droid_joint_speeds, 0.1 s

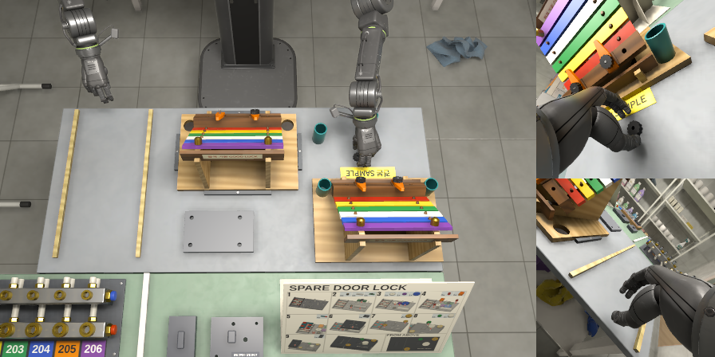R joints -17 72 -2 115 49 -39 23, 449 -373 91, 10 0 -100, 98 20 10, 30, tips 13 18 104, 20 61 105, 5 61 106, -8 34 56, -18 33 50. L joints 33 35 -29 73 25 -58 33, 621 346 27, 0 -1 -100, -97 -26 0, 38, tips 13 -14 104, 20 -64 106, 5 -64 105, -8 -34 55, -18 -33 50. Torso joints 762. Base. Camera 1126 77 1246, -34 1 -94, 1 100 0

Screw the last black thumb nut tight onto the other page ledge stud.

[0.00, 0.00, 0.00, 0.00, 0.00, 0.00, 0.00, 0.62, 0.000, 0.000, 0.000, 0.000, 0.000, 0.000, 0.000, 0.000, 0.000, 0.000, 0.000, 0.000, 0.000, 0.000, 0.000, 0.00, -0.03, -0.01, -0.07, -0.01, 0.06, -0.01, 0.53, 0.000, 0.000, 0.000, 0.000, 0.000, 0.000, 0.000, 0.000, 0.000, 0.000, 0.000, 0.000, 0.000, 0.000, 0.000, 0.000, 0.000, 0.000, 0.00]
